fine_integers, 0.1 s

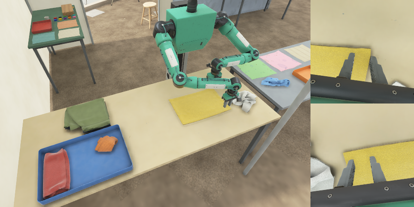R 591 86 834, -1 0 -100, 6 -100 0, 32. L 340 113 830, 0 1 -100, 7 100 1, 32. Base. Camera 1335 -742 1870, -66 23 -72, 34 94 -2
59098,8629,83438,31375,926,-123,3199,34043,11280,83021,-1109,-31356,-85,3229,0,0,0

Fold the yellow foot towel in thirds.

59346,10599,82570,31408,179,-7,3199,34110,11186,82656,-75,-31353,24,3229,-4,-2,0
